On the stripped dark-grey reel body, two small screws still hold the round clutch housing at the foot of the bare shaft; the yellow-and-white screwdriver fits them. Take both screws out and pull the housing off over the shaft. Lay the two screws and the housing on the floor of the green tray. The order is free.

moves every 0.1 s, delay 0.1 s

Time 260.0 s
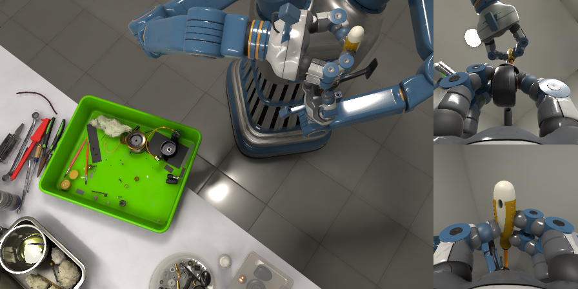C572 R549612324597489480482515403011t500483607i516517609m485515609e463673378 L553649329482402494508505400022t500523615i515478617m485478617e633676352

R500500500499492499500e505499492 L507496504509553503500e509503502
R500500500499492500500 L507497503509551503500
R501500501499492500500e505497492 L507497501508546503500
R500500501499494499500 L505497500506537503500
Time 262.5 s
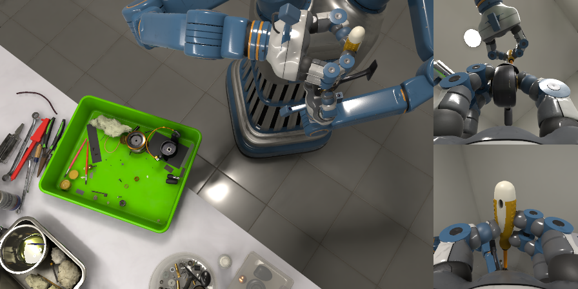C572 R549611324597489477479516404011t500483607i515517609m485515608e460667383 L553650328480402492524502403023t500523615i515478617m485478617e635680353

R500497500502508501500 L499498492491448495500
R499498500501508500500 L500498492491448495500
R499497500501508500500t500510493i499491495m500494496 L502497493491449495500
R499497500502509500500t500508494i499493496m500495497 L503497493491449495500
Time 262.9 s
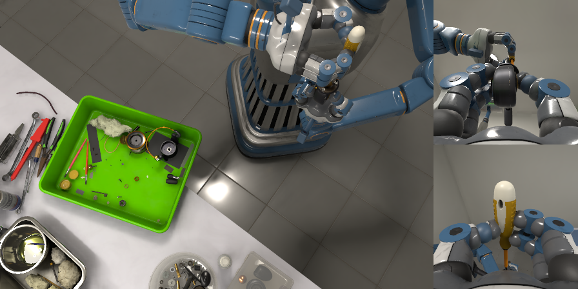C572 R549610324593491465467518407011t500483607i516517609m485515609e457661390 L552649325480403490586487450023t500523615i515478617m485478617e635682353

R500497500502509501500 L505496494490448495500
R499497501501508501500 L505496495490448495500
R499497501500508500500 L506496496491448495500
R499498502499509499500 L507496498491448495500
